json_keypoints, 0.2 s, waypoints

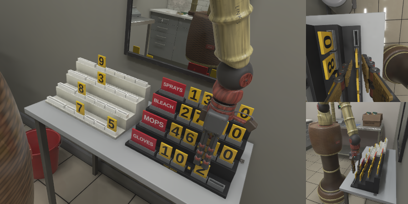R 612 -211 839, 1 1 -100, -96 -26 -1, 25. Base. Camera 131 -399 1272, 65 58 -49, 71 -69 13
{"arm": {"points": [611.4, -212.4, 958.9, 633.8, -205.0, 839.1, 590.4, -216.9, 838.7]}, "base": [0.0, 0.0, 0.000]}

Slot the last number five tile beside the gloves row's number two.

{"arm": {"points": [602.0, -177.0, 986.2, 626.6, -169.0, 866.4, 578.4, -182.2, 866.1]}}
